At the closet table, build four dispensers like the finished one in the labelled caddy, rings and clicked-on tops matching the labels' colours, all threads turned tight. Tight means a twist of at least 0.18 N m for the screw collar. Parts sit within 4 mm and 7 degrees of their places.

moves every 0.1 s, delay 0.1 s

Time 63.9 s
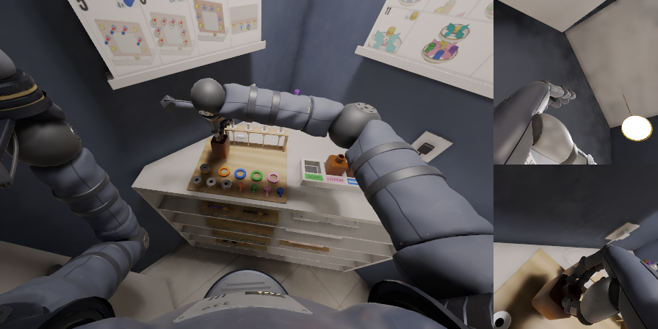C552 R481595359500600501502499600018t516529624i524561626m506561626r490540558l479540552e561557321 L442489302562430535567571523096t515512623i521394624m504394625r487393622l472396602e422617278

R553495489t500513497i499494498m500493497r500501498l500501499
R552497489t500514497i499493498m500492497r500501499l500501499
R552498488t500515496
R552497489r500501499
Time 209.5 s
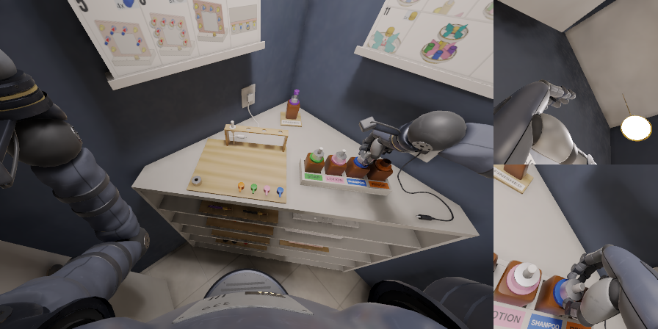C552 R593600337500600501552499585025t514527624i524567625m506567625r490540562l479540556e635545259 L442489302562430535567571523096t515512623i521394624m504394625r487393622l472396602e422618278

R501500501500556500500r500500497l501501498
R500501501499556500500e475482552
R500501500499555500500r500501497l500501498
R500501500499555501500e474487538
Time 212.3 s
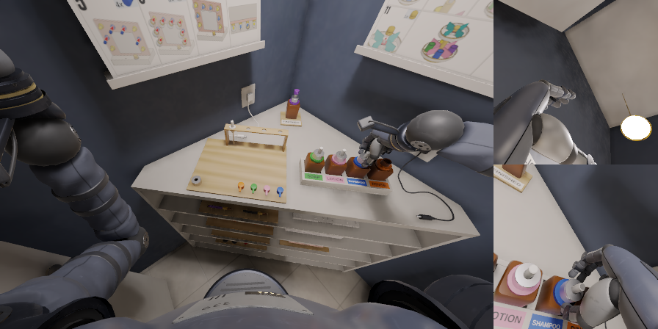C552 R593600337501600500520499598037t515521624i524573625m506573625r490541565l479539559e637551247 L442489302562430535567571523096t515512623i521394624m504394625r487393622l472396602e422617278

R502500501500460501500t500504500i500495500m500495500
R502499501501476501500t500504500i500495500m500495500
Rt500499500i500495500m500494500
Rt500502500i499499500m500499500
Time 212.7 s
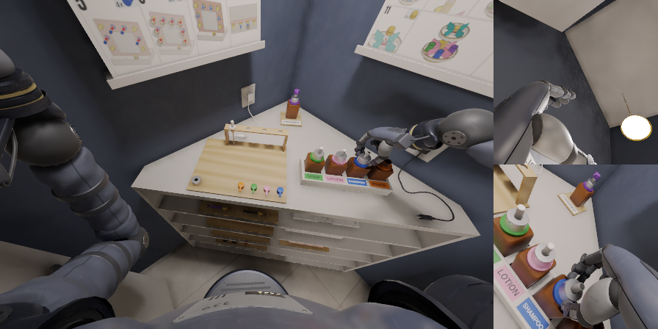C552 R593600337500600501473499596028t516524625i524567626m506567626r490541566l479539559e638553243 L442489302562430535567571523096t515512623i521394624m504394625r487393622l472396602e422617278

Rt500510498i499496499m500497498r500500498l500500499
Rt501519495i499493498m500494497r500500497l500500497
R500500500t501521494i499490497m499491496r500500497
Rr500500497l501500497
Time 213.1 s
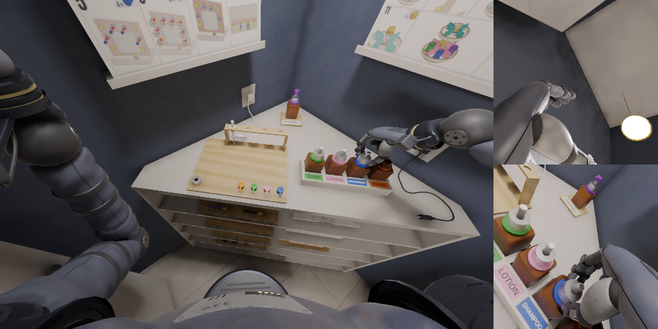C552 R593600337500600501474499596026t516526624i524567626m506566625r490541564l479539557e638553243 L442489302562430535567571523096t515512623i521394624m504394625r487393622l472396602e422617278

R500500500500502500500t500520494i498489496m500490496r500500497
R500500500500508500500i498489497r500500497l501501498
R500500500499523500500r500500497l500500498
R499500500499536500500
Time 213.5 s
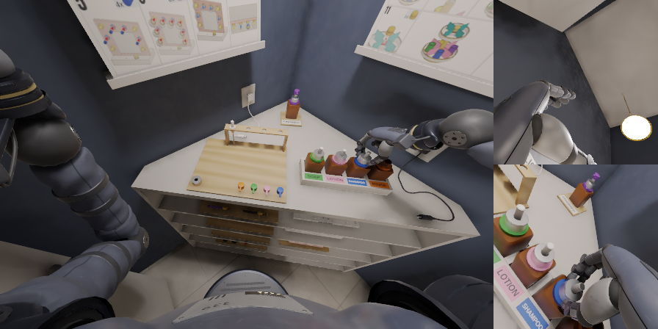C552 R593600337500600501483499598025t515526624i524566625m507566625r490540560l479540554e638553244 L442489302562430535567571523096t515512623i521394624m504394625r487393622l472396602e422617278

R499500500500544500500t502520494r500501497l500500498
R499500500500548500500
R499500501500551501500e490476545
R499500501500553500500t503521494r499501499l500501499
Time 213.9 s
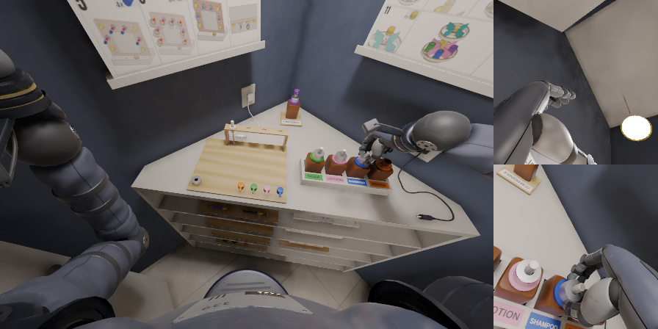C552 R593600337500600500546500589025t514526624i524566625m507566625r490541557l479540552e636546257 L442489302562430535567571523096t515512623i521394624m504394625r487393622l472396602e422617278

R500500501500555500500
R500501501500555500500
R500500500500555500500t504521494m499490497r500501499l500501499e473483548
R500500500499556500500
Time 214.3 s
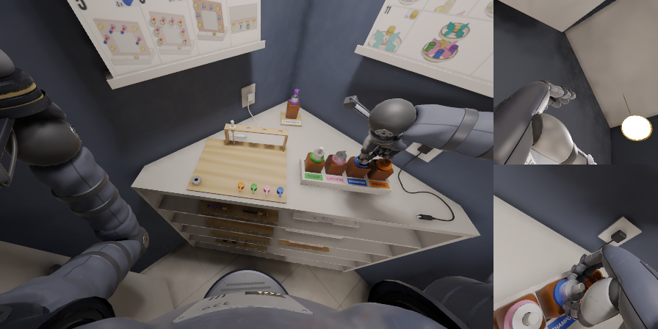C552 R593600338500600501596500529025t514526624i524566625m507566625r490542557l478541551e626537279 L442489302562430535567571523096t515512623i521394624m504394625r487393622l472396602e422617278

R500501500499556501500e475491535
R499501500499555501500e478491527
R500501500500555501500e480488521
R500501501500556501500
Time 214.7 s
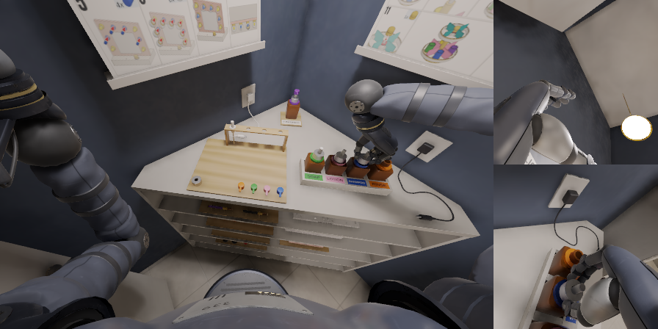C552 R593600337501600501587500451025t514526624i524566625m506566625r490543556l478542551e617533291 L442489302562430535567571523096t515512623i521394624m504394625r487393622l472396602e422617278

R500500501500556502500
R500501501500555502500e498506504
R501501501500544501500t502512497i499494498m500494498
Rt500501500i500499500m500499500
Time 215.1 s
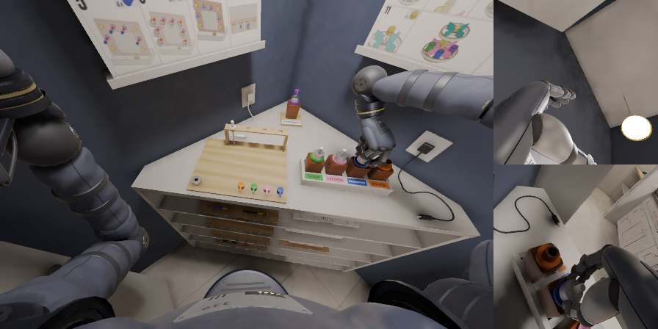C552 R593600338501600500526500403025t514526624i524566625m506566625r490543556l478542551e615535293 L442489302562430535567571523096t515512623i521394624m504394625r487393622l472396602e422617278

R500500500501494501500t500499500i500501500m500501500
R500501500501468501500t500498500i500503500m500503500
R500501500500451500500t500497500i500504500m500504500
R499500500500446500500t500496500i500506500m500506500r500499502l500499501e503491494
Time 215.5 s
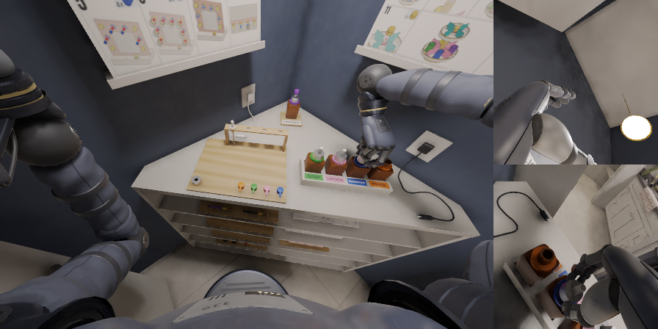C552 R593601337500600501545501411031t514523624i524568625m506569626r490543556l478542551e616534293 L442489302562430535567571523096t515512623i521394624m504394625r487393622l472396602e422617278

R499499500500446500500t501497500r500499504l500499504
R499499499500445500500t501499500m500502500l501498506
R500500499500445499500r500499506l500500504
R501500500500446499500l500500503e520500472
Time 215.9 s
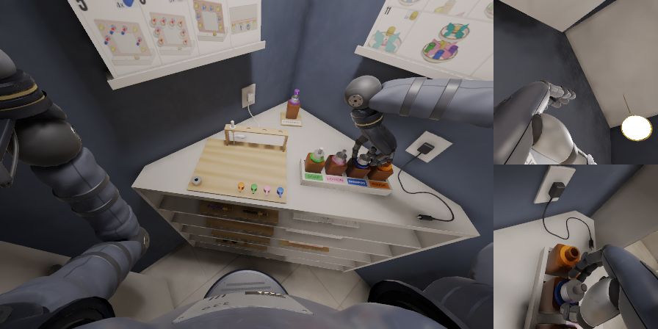C552 R593601337500600501596501472039t515520624i524574626m506574626r490541560l478540555e621533286 L442489302562430535567571523096t515512623i521394624m504394625r487393622l472396602e423618278

R500500500500446499500r500499505
R499500499500445500500r500500502l501500502
R500500499500445500500r500500502e528528450
R501500499500446500500
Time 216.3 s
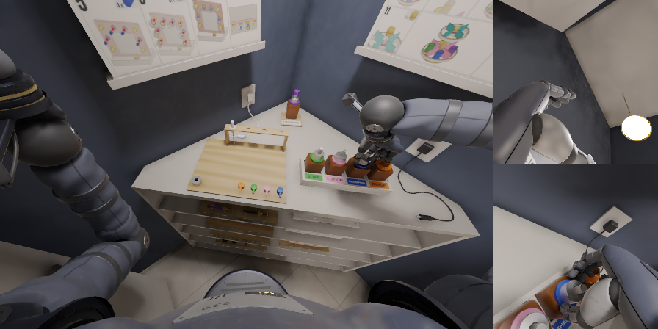C552 R593601337500600500587500550038t515520624i524574626m506573626r490540565l478540558e632538268 L442489302562430535567571523096t515512623i521394624m504394625r487393622l472396602e423618278

R502500499500447499500l500499501
R501499500501448499500
R501500500500451500500t500505500i500494500m500494500
R501500501500454500500
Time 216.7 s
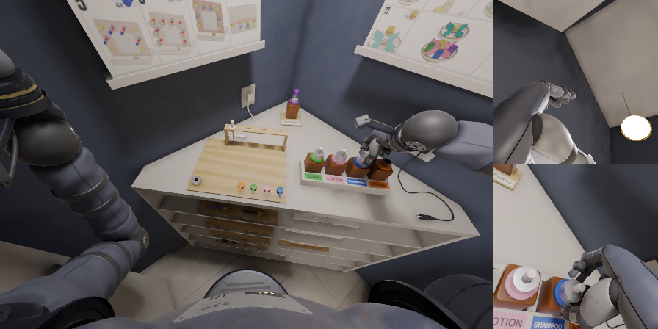C552 R593601337501600500526499596038t515520624i524573626m506573626r490540566l478539559e637550248 L442489302562430535567571523096t515512623i521394624m504394625r487393622l472396602e422618278

R502500501500457501500t500505500i500494500m500494500
R502499501501470501500t500501500i500494500m500494500
R501500501501489501500i500498500m500499500
R500500500500511500500t501509498i499496498m500497498r500500499l501500499
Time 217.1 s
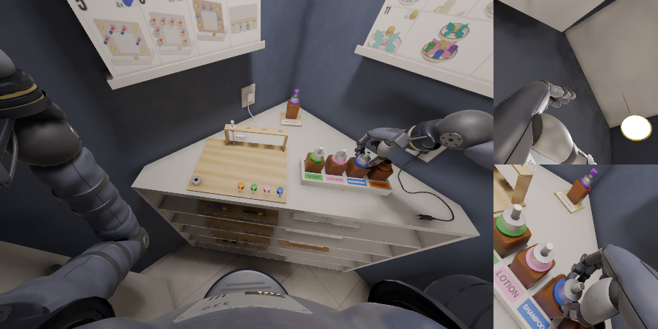C552 R593601337500600501475499597028t515523625i524567626m506566626r490540566l478539559e638553243 L442489302562430535567571523096t515512623i521394624m504394625r487393622l472396602e422618278

R500500499499530500500t501518496i499493498m500495497r500500497l501500497
R499500500500541500500t502521494i499490497m500492496
R499500500500547500500r500500497l501500497
R500500501500550501500t503520494i498488497m500490497r500500497
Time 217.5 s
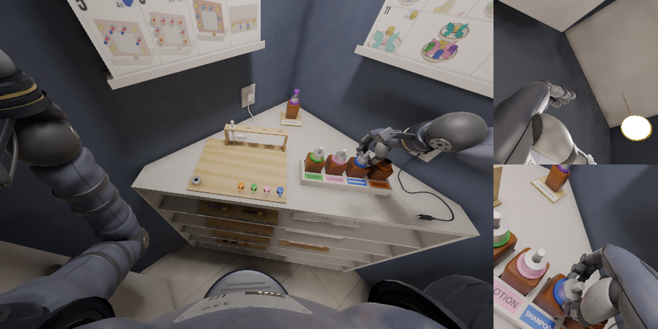C552 R593601337500600500520499598025t514526624i525567625m506566625r490540563l479539556e637550250 L442489302562430535567571523096t515512623i521394624m504394625r487393622l472396602e422618278

R500500501500553500500r500500497l500500498e487474551
R499500501500554500500r500500497l500500498
R500500501500554500500
R500500501499554500500i498489497r500501497l500501498e474482551
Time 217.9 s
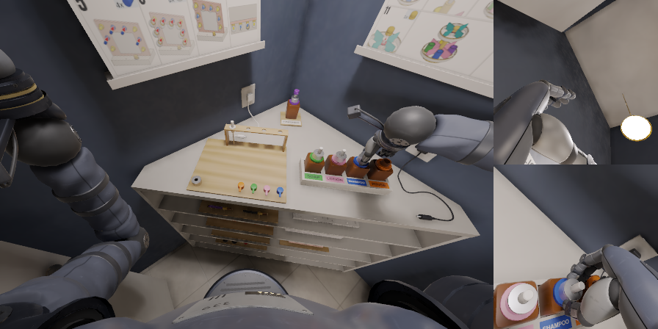C552 R593601337499600501583500556025t514526624i524566626m506566625r490540560l479540554e631540271 L442489302562430535567571523096t515512623i521394624m504394625r487393622l472396602e422618278

R500500501499554500500
R500501501499554500500
R500501500499554500500t504520494r500501498l500501499e476490532
R500501500499555501500
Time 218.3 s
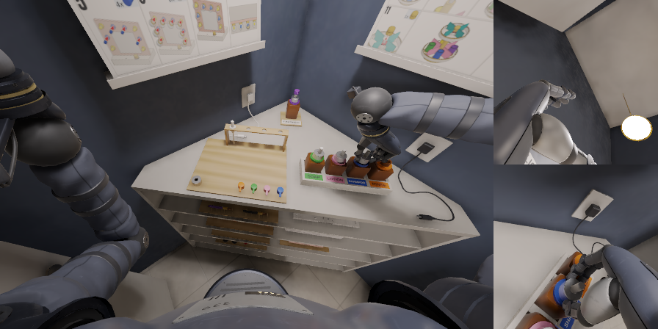C552 R593601338500600502598500481025t514526624i524566626m506566625r490541557l479541552e621536287 L442489302562430535567571523096t515512623i521394624m504394625r487393622l472396602e422617278

R500501501499555501500e482490519
R500501501499550501500t503515496i498492498m500493498r500501500
R500500501500530501500t501505499i499497499m500498499r499500500
R500501500500505501500t500499500i500501500m500501500r500499500
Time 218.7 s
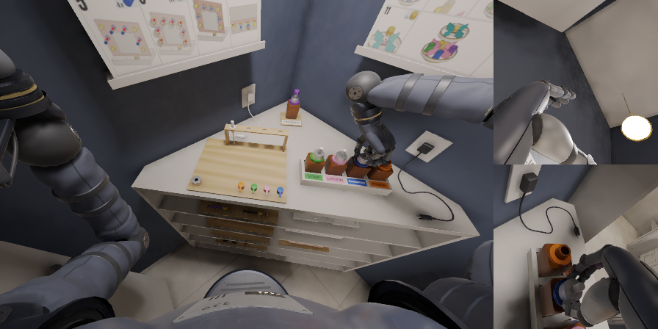C552 R593601338501600501561500420025t514526624i524566626m506566625r490542556l478541551e616534293 L442489302562430535567571523096t515512623i521394624m504394625r487393622l472396602e423618278

R500501500500478501500t500498500i500502500m500502500e502494496
R500500500500457500500t500497500i500503500m500503500
R500499500500448500500t500497500i500504500m500504500
R500500499500447500500t501496500i500505500m500506500r500499502l500499504
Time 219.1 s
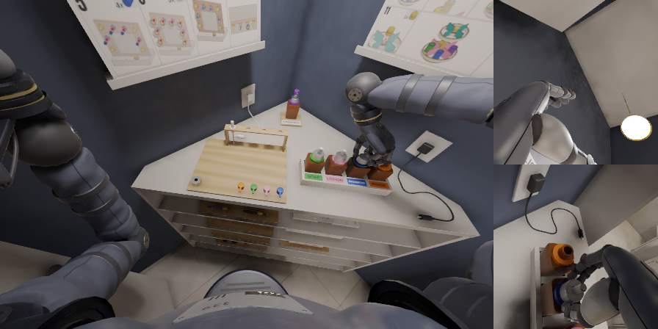C552 R593601338500600501587500450032t514522624i524569626m506569625r490541556l478541551e618532289 L442489302562430535567571523096t515512623i521394624m504394625r487393622l472396602e423618278

R500500499500447499500t501498500m500504500r500500505l500499503e518498474
R500500499500447499500r500499505l501499506
R499500500500446500500l501499504
R500500499500446500500r500500502l501499504e528529453
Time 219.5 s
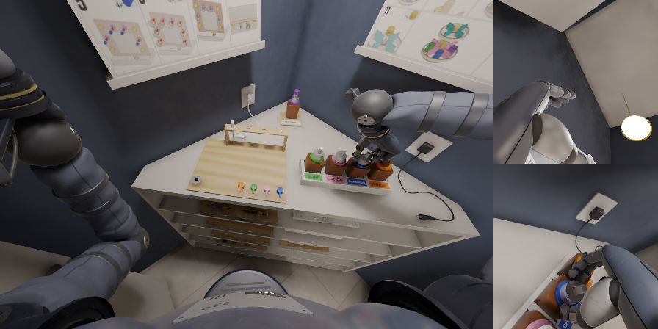C552 R593601337500600501596500527039t515520624i524574626m506574625r491540561l479540556e628534275 L442489302562430535567571523096t515512623i521394624m504394625r487393622l472396602e422618278

R501500499500447499500r500500502l500500502
R502500499500447499500l500500501
R501500500500448500500r500500502l500500501
R501499500500451500500t500502500i500497500m500497500r499500503
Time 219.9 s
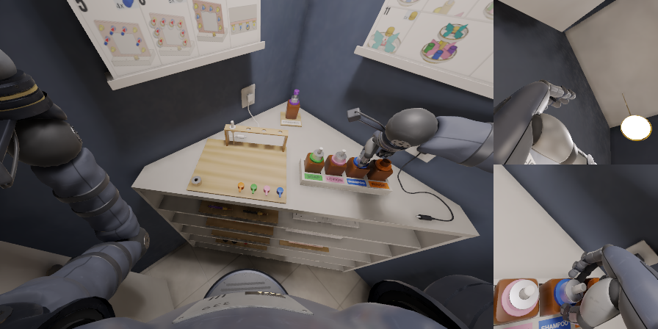C552 R593601337500600500549500587039t515520624i524574626m506574625r491540564l479539559e636547254 L442489302562430535567571523096t515512623i521394624m504394625r487393622l472396602e422618278

R501499500500454500500t500505500i500494500m500495500
R501500501500456501500i500494500m500495500
R501500501501464501500t500504500i500494500m500495500
Rt500499500i500494500m500495500
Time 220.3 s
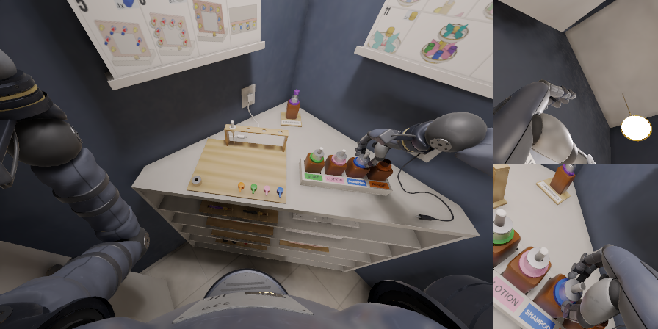C552 R593601337500600500484500599030t515524624i524568626m506569625r490540566l479539560e638553243 L442489302562430535567571523096t515512623i521394624m504394625r487393622l472396602e423618278

R501500500500502500500i499499500m500495500
R500501500499518500500t500501500i499497499m500499500
R500501500500522500500t501510499i499495499m500498499r500501499l500500499
R500500500501514500500t502516497i499492498m500496498r500500497l500500497
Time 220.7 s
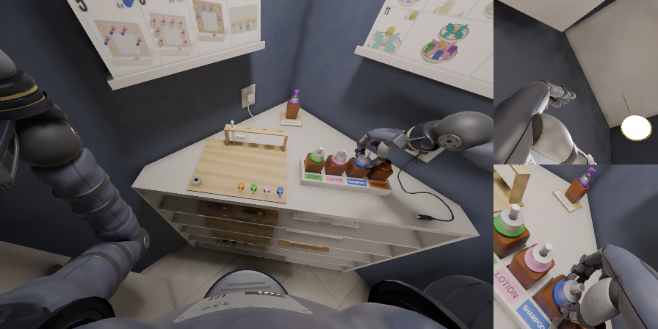C552 R593601337500600501491500600028t514522625i524566626m506565626r490540566l479539560e638552244 L442489302562430535567571523096t515512623i521394624m504394625r487393622l472396602e423618278

Rt502516496i499491497m500494497l501500497
Rt502516496i499490497m499493497r500500497
Rr500500497l501501498
R500499500500504500500t503520495i498487497m499491497l501500498
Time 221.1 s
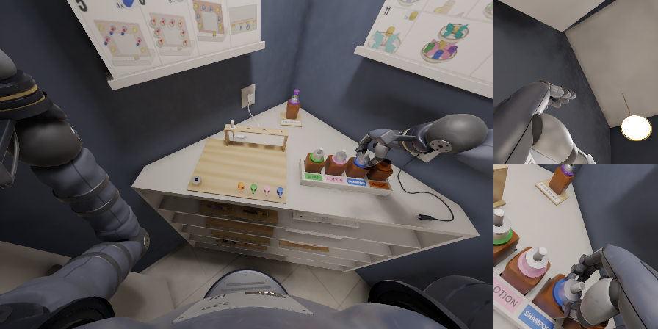C552 R593601337500600501499499600025t514525624i525566626m506565625r490540563l479539557e638552245 L442489302562430535567571523096t515512623i521394624m504394625r487393622l472396602e423618278

R500499500500514500500t504524493i497485496m500490496r500500497l500500498
R499500500500522501500t504525492m500490496l500500498
R499500500500526501500i497485495r500501497l500500498
R499500500500526500500l500501498
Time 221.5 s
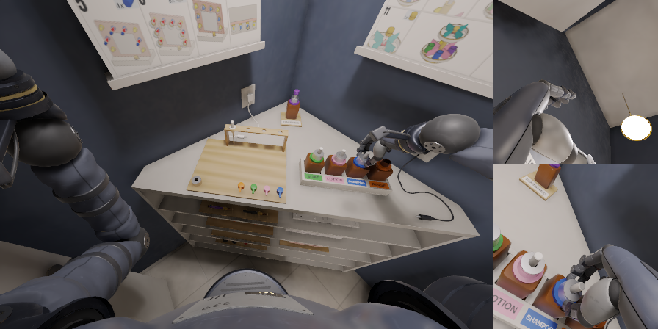C552 R593601337500600501522499598024t513525624i524565626m506564625r490540560l479540554e637550249 L442489302562430535567571523096t515512623i521394624m504394625r487393622l472396602e423618278

R500500500500526500500t505528490i497483494m500488495r500501498l500501498
R500500500499526500500t506531489i497481494m500487495r500501498
R500500500499526500500t507534487i497480493m499485494l500501499e491484529
R499500501500523500500t508534487r500501499l500501499
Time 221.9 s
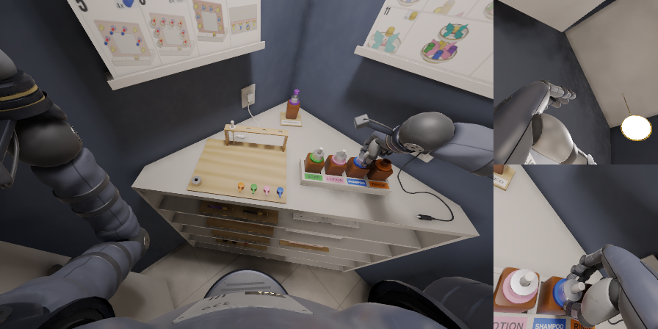C552 R593601337500600501557499582024t511525624i524565626m506564625r490541557l478541552e635545259 L442489302562430535567571523096t515512623i521394624m504394625r487393622l472396602e423618278

R499500500500517500500t510534487r500502499
R500500500500512500500t512534487
R500500500500510500500
R500500500500509500500t514534487
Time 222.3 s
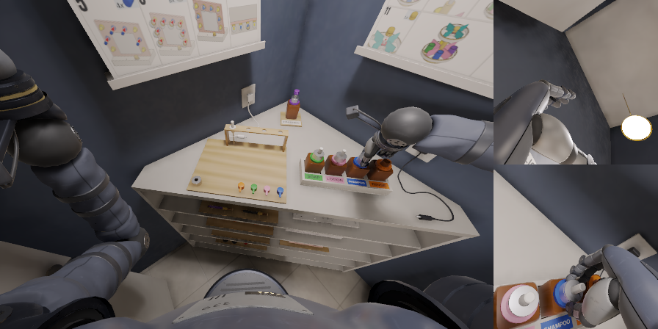C552 R593601337500600501574499567023t509526624i525564626m505564625r490543556l478542551e633542265 L442489302562430535567571523096t515512623i521394624m504394625r487393622l472396602e423618278

R500500501499509500500
R500500500499509500500
R500500500500509500500t515534486
R500500500500509500500
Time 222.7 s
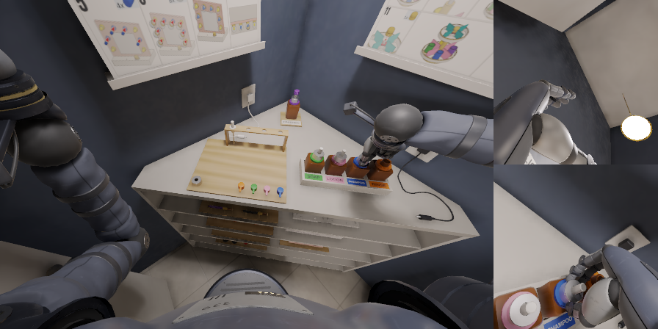C552 R593601337500600501582499557022t509526624i525563626m505564625r490543556l478542551e632541269 L442489302562430535567571523096t515512623i521394624m504394625r487393622l472396602e423618278

R500500500500509500500t516534487i495481493
R500500501500509500500
R500500501500510500500t517534486
R500500500500497500500
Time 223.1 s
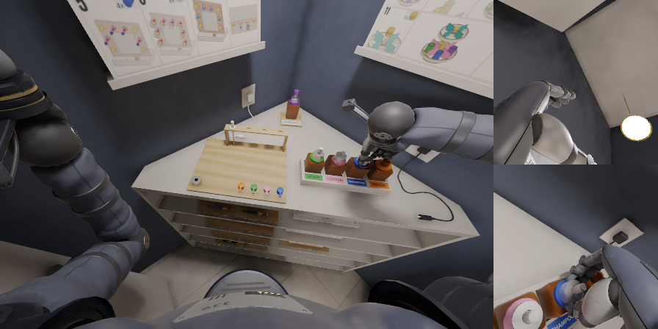C552 R593601338501600501588499547023t509526624i524564626m505564625r490543556l478542551e630540273 L442489302562430535567571523096t515512623i521394624m504394625r487393622l472396602e423618278

hold
hold
hold
hold
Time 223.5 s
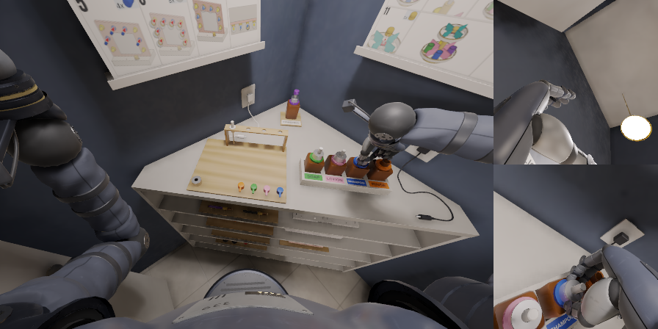C552 R593601338500600501586499551023t512526624i524564626m505564625r490543556l478542551e631541271 L442489302562430535567571523096t515512623i521394624m504394625r487393622l472396602e422618278

R500500500t509518495i498489497m501492497
R500499500t499500500i501500500m500499500
Rt500499500i500502500m500501500
Rt500498500i499503500m499502500
